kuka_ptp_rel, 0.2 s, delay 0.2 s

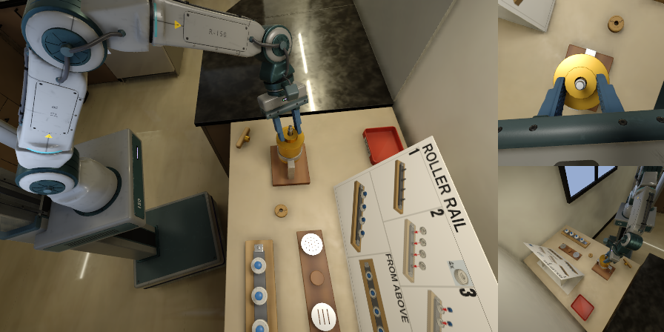R joints -3 41 0 79 -28 62 -80, 671 -62 188, 5 -42 -91, -99 -12 0, 39. Torso joints 547. Camera 539 -401 706, 0 47 -88, 95 -26 -14

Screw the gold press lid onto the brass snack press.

PTP_REL {A1 1.81, A2 2.63, A3 -2.02, A4 -5.83, A5 9.41, A6 5.66, A7 18.41}
GRIP(0.0)
